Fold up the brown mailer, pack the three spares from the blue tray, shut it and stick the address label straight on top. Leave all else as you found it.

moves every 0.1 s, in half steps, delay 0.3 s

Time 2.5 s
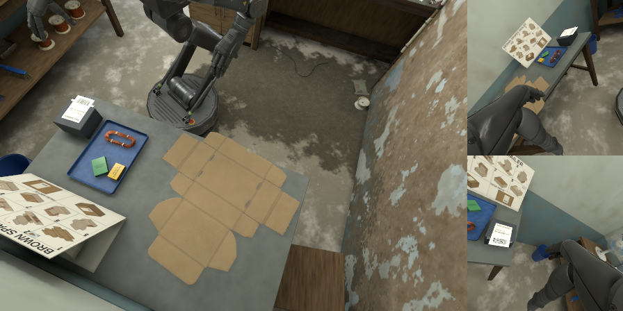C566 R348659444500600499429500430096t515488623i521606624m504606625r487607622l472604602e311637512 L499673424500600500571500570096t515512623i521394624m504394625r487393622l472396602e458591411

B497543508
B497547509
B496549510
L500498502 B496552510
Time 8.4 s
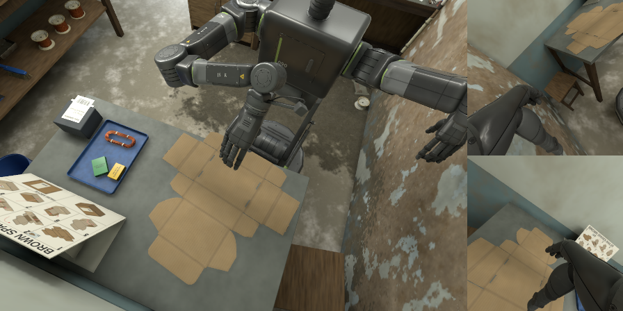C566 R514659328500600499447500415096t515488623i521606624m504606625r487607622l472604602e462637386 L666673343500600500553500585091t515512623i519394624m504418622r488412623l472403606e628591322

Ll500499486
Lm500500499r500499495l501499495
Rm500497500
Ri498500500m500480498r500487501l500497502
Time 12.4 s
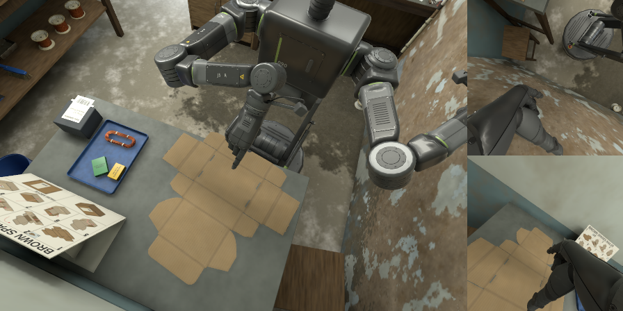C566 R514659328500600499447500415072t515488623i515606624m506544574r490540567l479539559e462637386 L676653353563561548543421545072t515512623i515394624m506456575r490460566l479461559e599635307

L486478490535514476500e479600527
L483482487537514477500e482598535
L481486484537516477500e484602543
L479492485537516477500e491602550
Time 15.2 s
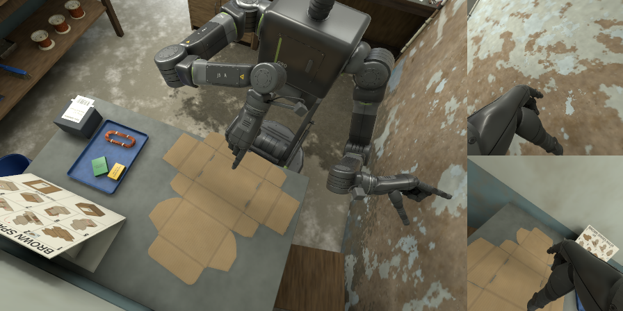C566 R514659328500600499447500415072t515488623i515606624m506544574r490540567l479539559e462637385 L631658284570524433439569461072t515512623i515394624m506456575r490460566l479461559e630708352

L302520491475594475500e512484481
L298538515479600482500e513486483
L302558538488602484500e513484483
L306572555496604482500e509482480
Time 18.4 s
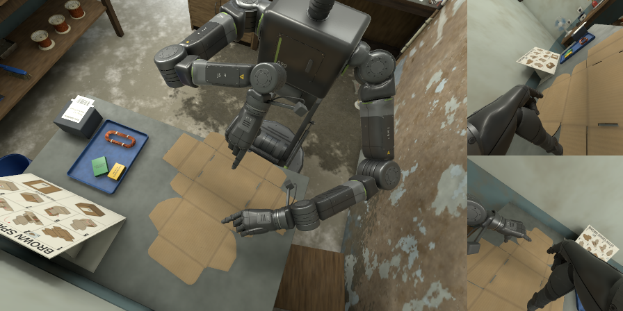C566 R514659328500600499447500415072t515488623i515606624m506544574r490540567l479539559e462637386 L514706283460591490592540497072t515512623i515394624m506456575r490460566l479461559e624680320

L521498499507502484500e493490493
L521498499505502485500e494490494
L519498500503502486500e494492494
L516496499503502489500
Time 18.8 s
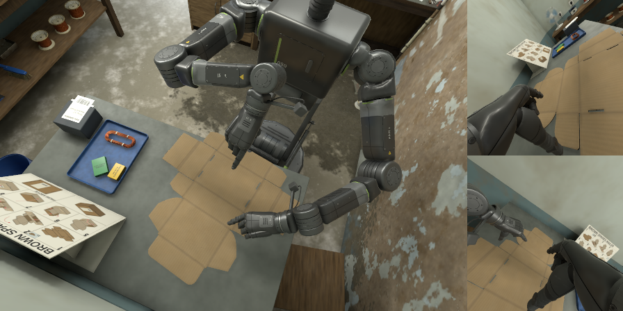C566 R514659328500600499447500415072t515488623i515606624m506544574r490540567l479539559e462637385 L519707282473596495596527496072t515512623i515394624m506456575r490460566l479461559e623677318

L514496500504500491500
L512496500504500491500
L508498502503500493500
L507496503501500494500
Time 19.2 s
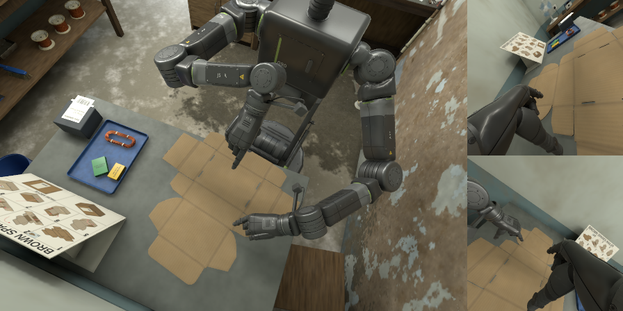C566 R514659328500600499447500415072t515488623i515606624m506544574r490540567l479539559e462637385 L524707282482598498598518495072t515512623i515394624m506456575r490460566l479461559e622676317

hold
L501496502
hold
hold
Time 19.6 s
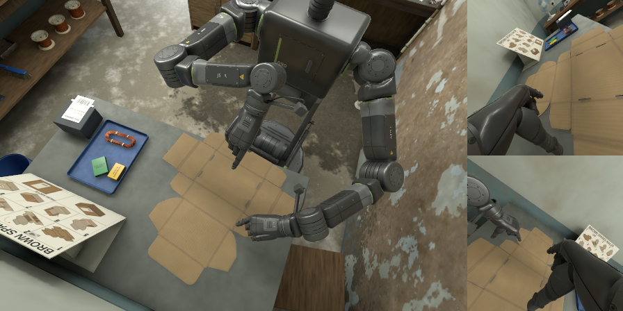C566 R514659328500600499447500415072t515488623i515606624m506544574r490540567l479539559e462637385 L526707282487599501599513496072t515512623i515394624m506456575r490460566l479461559e622674316

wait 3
L499496506
hold
hold
L499496503
Re503512498
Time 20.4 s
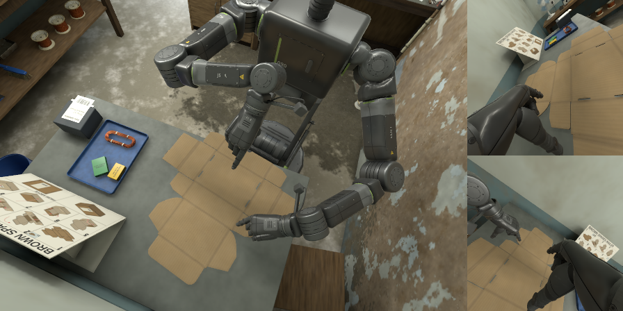C566 R514659328500600499447500415072t515488623i515606624m506544574r490540567l479539559e462637385 L526707282488599500599512496072t515512623i515394624m506456575r490460566l479461559e622674316

Re510530494
Re514538492
hold
hold
hold
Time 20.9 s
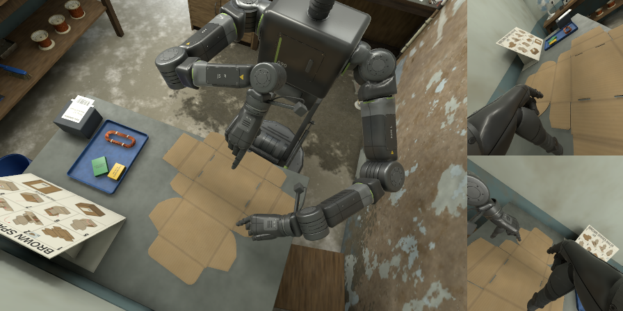C566 R514659328500600499447500415072t515488623i515606624m506544574r490540567l479539559e463640385 L526706282488599500599512496072t515512623i515394624m506456575r490460566l479461559e622674316

R479512501498490501500t500503501i500497501e473496521 L498502501t500497501i500503501
R458528498497480499500t500509502i500492502e445488548 L497508499t500492502i500508502
R437542494497470499500t500511501i500489501e429496572 L496510498t500489501i500511501
R428548493494464499500t500511500i500487499e433518582 L494510499t500488500i500513499
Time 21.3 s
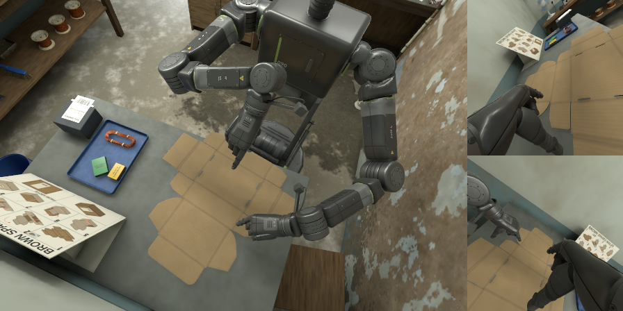C566 R514659328500600499447500415072t515488623i515606624m506544574r490540567l479539559e464643384 L526707282488599500599512496072t515512623i515394624m506456575r490460566l479461559e622674316

R419558494494458499500t500509498i500489494e442550588 L496512498t500491498i500511494
R415564492493454500500t500509492i500488486e448562594 L498516497t500491493i500512486
R412566491493452500500t500512485i500489484 L497514495t500488486i500511484
R412566496493454500500t501510484i500497492 L496516498500502500500t501490484i500503492
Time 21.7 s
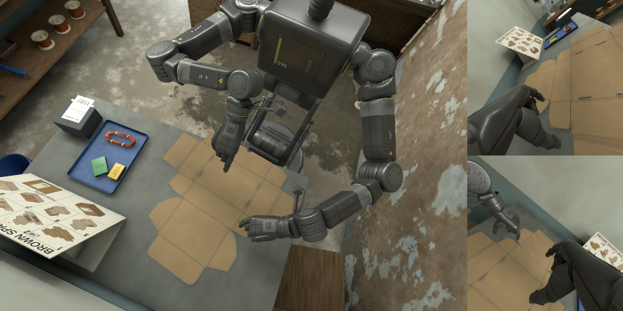C566 R503667326500600498464498407054t515499625i516593625m506544574r490540567l479539559e452643397 L525709281488599500599512496054t515501625i515407625m506456575r490460566l479461559e621675316

R414566497493458500500t500505491i500497495 L498514497t500496491i501503495
R415568499493464500500t499501498i500499499 L498514497i500499500
R417570500496468500500t499506500i501493498m500500498r500500498l500500499 L497512495t499496500i500505498m500500499r500500499l500500499
R418572501496468500500t500502500i500499500m500499500r500500499l500499500 L498512497t500498498i500501499l500501500
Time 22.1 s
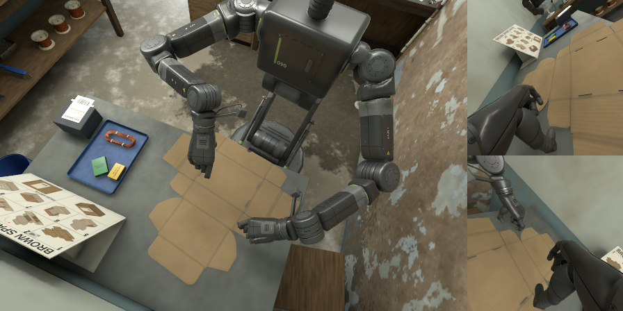C566 R486680324502600494496494400033t516514611i516578609m506544574r490540567l479539559e443653415 L525712280488599501599512496032t516486612i516422609m506456575r490460566l479461559e620676316

R419574503496464500500t501508497i501494498m500500498r500500498l500500499 L498510497t500496499i500503499l501500500
R423574505494462501500t501499498i500503499m500500501r500500501l500500501 L498510497t501500499i500499500l500500501
R430572506494466501500i500503500 L499508498t500500499i500499500m500500501
R442572505496474500500t500496500 L499508498
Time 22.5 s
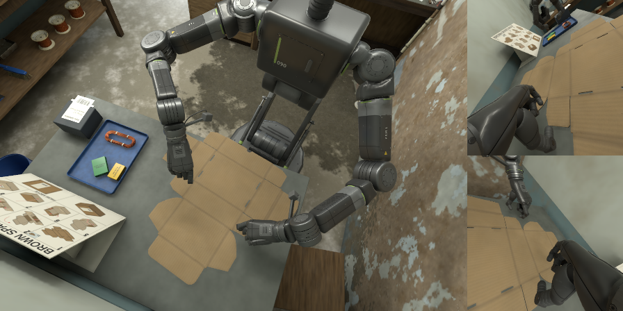C566 R468695323503600492521491403026t515518608i516574608m506544573r490540565l479539559e441659425 L524715279488599501599512495028t516483608i516424608m506456574r490460566l479461559e618677317

R463566504498484501500 L501508497
R480556503 L500506500
R492534503 L501502502
R498510501498500501500
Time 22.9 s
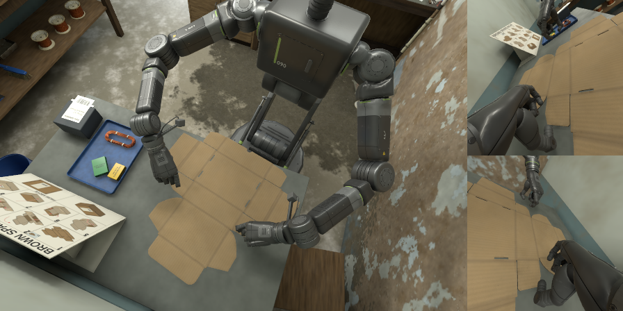C566 R453711324506599490543488410028t516518606i516577607m506544574r490540566l478539560e442665427 L523718278488599501599512495028t516483607i516423608m506456574r490460566l478461560e617678317

hold
hold
hold
hold
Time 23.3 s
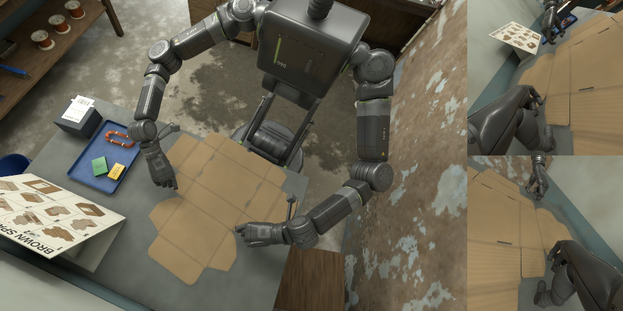C566 R451719324506599489546488412028t516517607i516577608m506544574r490540566l478539560e444669426 L523719278488599501599512495028t516483606i516423608m506456575r490460566l478461560e617678317

L502498499
R504494502
hold
L503498501
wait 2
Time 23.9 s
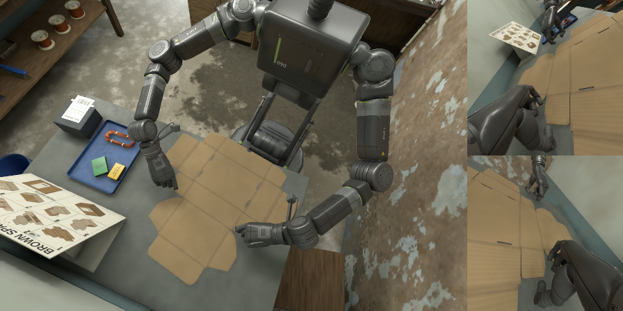C566 R451719324506599489546488412028t516517607i516577608m506544574r490540566l478539560e444669426 L523719278488599501599512495028t516483606i516423608m506456575r490460566l478461560e617678317

R503510501 L504510502
R503522501 L504522502
R504526502 L504526502
R502520503 L501518502
L501508502
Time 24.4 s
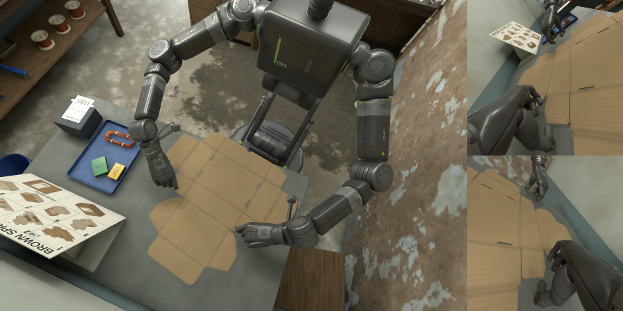C566 R451719324506599489546488412028t516517607i516577608m506544574r490540566l478539560e444669426 L524720278488599501599512495028t516483606i516423608m506456575r490460566l478461560e617678317

R501502502
hold
hold
L501500502
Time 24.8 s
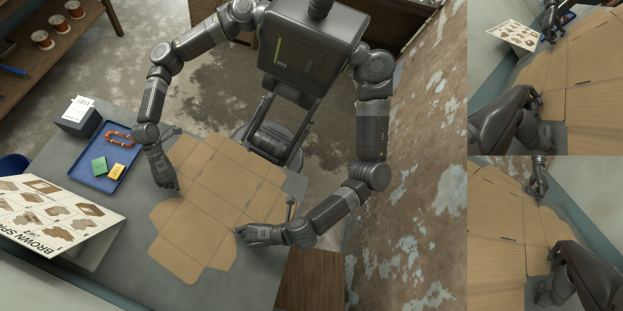C566 R451724325506599489546488412028t516517607i516577608m506544574r490540566l478539560e445671426 L524724278488599501599512495028t516483606i516423608m506456575r490460566l478461560e617680318

R501500502 L501502502
R501502502
R503502501 L501502502
R502502499
L501502502
